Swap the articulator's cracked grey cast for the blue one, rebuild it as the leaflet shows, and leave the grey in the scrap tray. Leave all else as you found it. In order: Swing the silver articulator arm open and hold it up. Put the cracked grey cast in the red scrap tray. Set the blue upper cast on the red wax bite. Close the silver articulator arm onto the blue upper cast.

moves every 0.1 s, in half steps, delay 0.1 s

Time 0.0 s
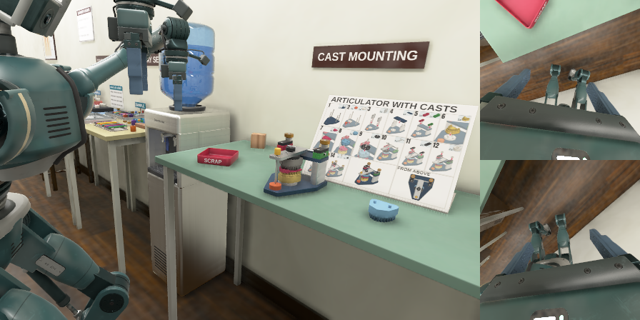C516 R453507390500600499523499403110e435466318 L454524471500600500522500403110e406480528

hold
B504499502
B513495507
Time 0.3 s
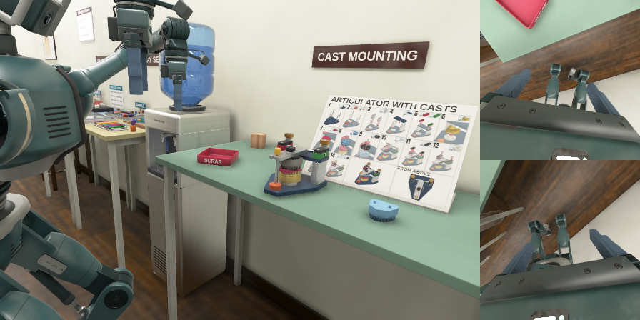C516 R454506390500600499523499403110e436466318 L454524471500600500522500403110e406480528

B525490513
B537485520
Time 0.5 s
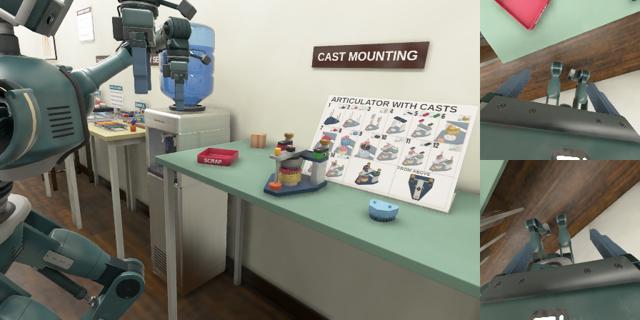C516 R459506391501600499525499403110e442466319 L458524472500600500524500403110e409480528

B548482525
B555479529
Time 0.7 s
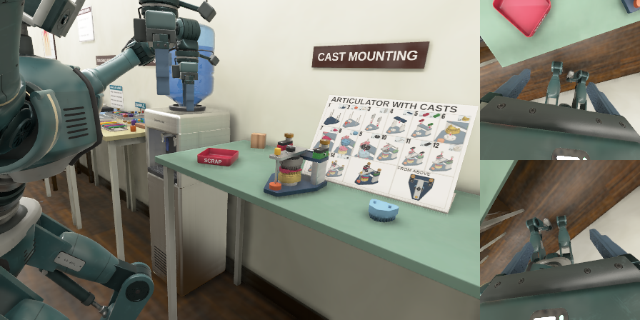C516 R467506392501600499527499404110e448466319 L464524473500600500527500404110e412480528

B559478531
B559478532
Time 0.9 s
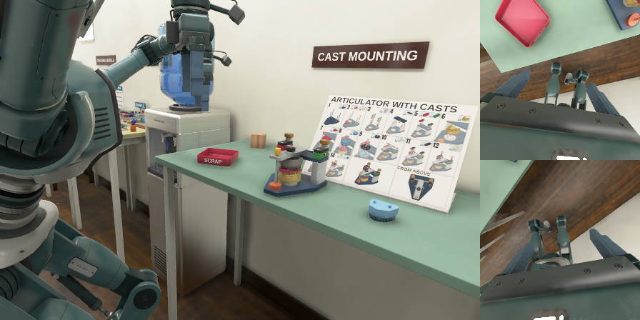C516 R481506394501600499531499405110e464466321 L474524476500600500531500405110e419480528

B557479530
B552480528
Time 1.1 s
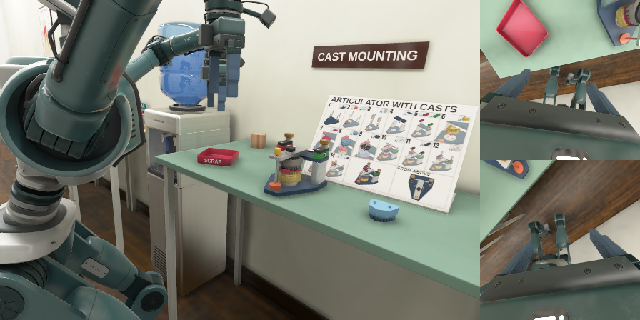C516 R495507398500600499536499407110e482466324 L485524479500600500535500406110e427480528

B543483523
B532487518
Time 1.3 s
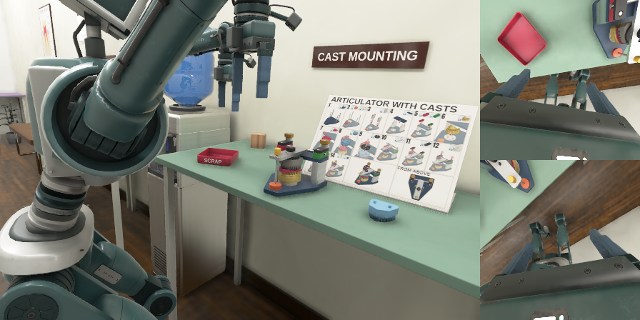C516 R508507401500600499540499408110e498466327 L494524482500600500539500408110e434480529

B521492511
B509497505
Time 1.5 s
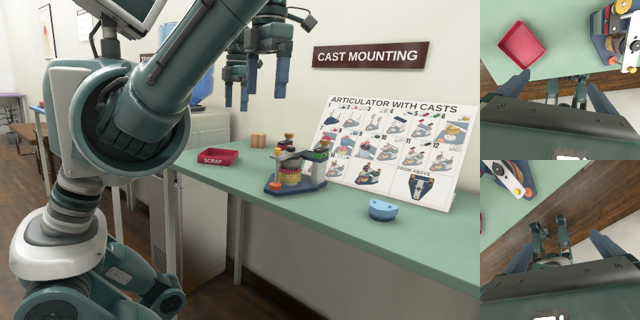C516 R514507404500600499542499409110e509466330 L499524484500600500541500409110e439480529

hold
hold
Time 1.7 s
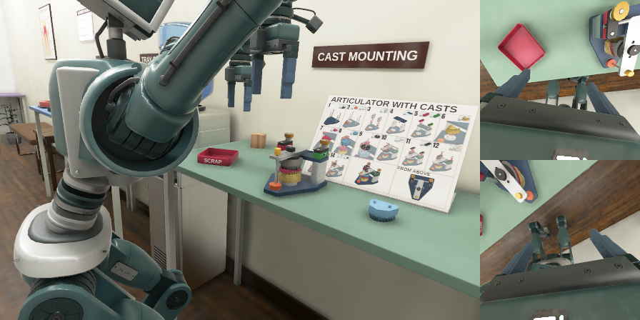C516 R516507404500600499542499409110e512466331 L500524484500600500542500409110e441480530

hold
hold
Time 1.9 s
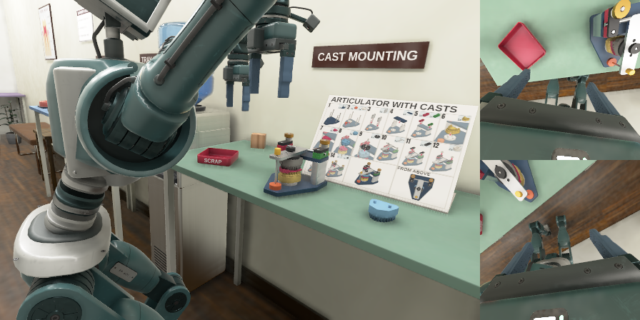C516 R515506404501600499542499409110e512466331 L499524484500600500542500409110e440480530

hold
hold
R524514504503498496474 L511506484500496500460
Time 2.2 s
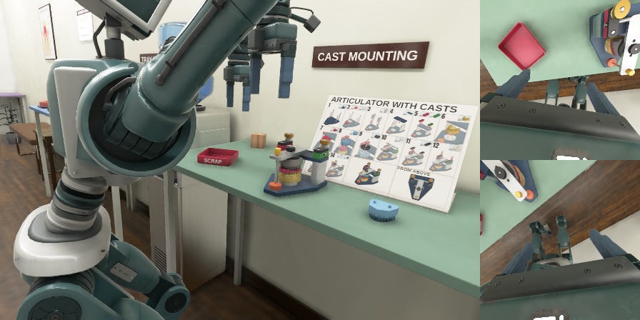C516 R515507404501600499542499409110e512466331 L499524484500600500542500409110e440480530

R551528509503496493500 L523510464500490500460
R573540512506494491500 L537516446500486500460
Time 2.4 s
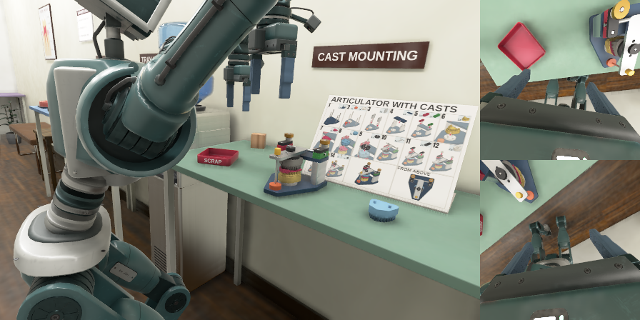C516 R518508405502600500543499410102e514467331 L501525482500600500544500410101e444479528

R583546515506494491500e524524502 L542520437500482500466
R590550517506494489500e523522506 L543522431500480500500
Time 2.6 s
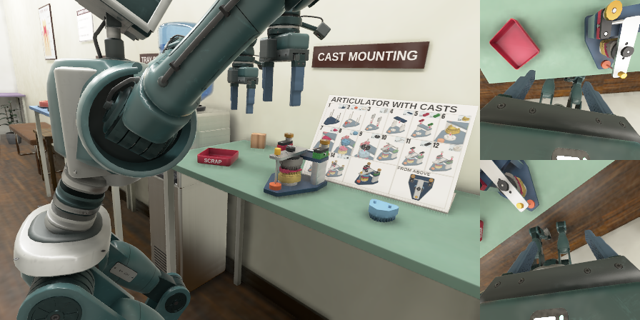C516 R526513406505600503545500411085e517470331 L505526476500600500549500413083e450478524

R590550517506494487500e523524506 L546522429500480500500
R590550517506492487500e525528507 L546524427498482500500
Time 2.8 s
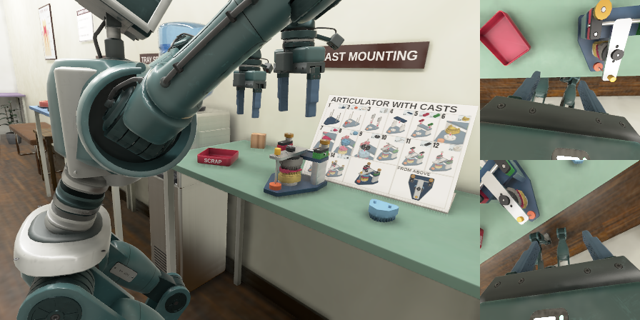C516 R536518408509599505547500412084e519473332 L510529468500600501555501417065e457477518

R590550517508492487500e525528509 L546528429498482500500
R592550517508494487500e524526511 L545530431500480500500
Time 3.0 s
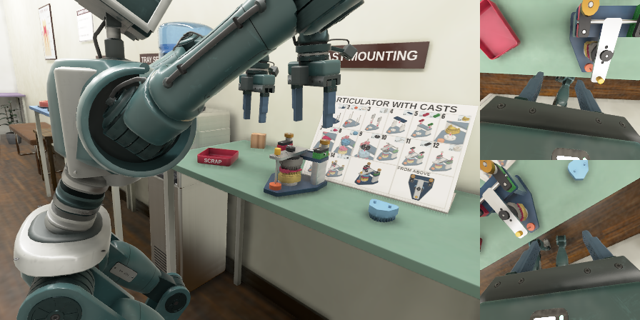C516 R546523410513599508550500413084e522476333 L515532461499600500561500421063e463477512

R590550517506494487500 L545530431500480498500
R590548517506492487500 L543534433500482498500
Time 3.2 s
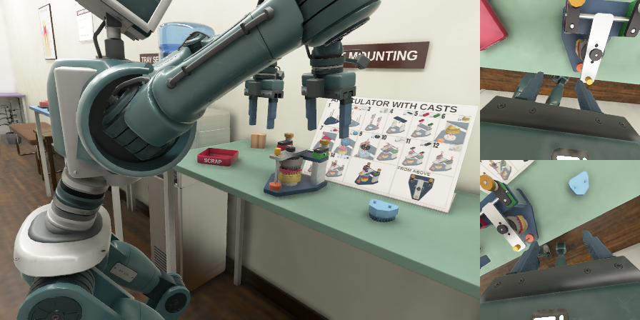C516 R556529412517598511552500414084e525479335 L519535453499600501567501425063e469477506

R587546516506492487500 L540536440498484500500e541510443
R577540514506494489500 L532534449498486500500e533510451
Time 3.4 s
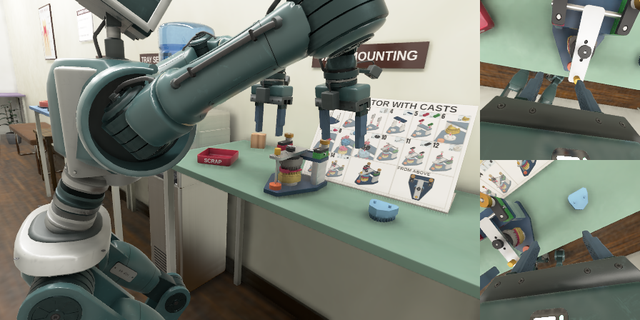C516 R565534414521597513554500416084e527482337 L524539446500600501571501430063e474478499

R561534513506496491500 L523528462500490498500
R535518509 L514516480
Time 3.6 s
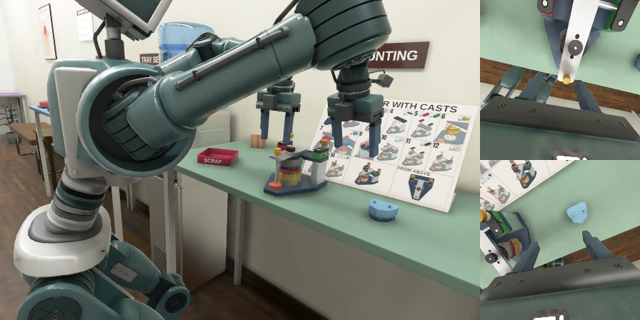C516 R573538415524596516556500417084e529484338 L527542441500600500575500433063e476479495

hold
L500498500498500500500
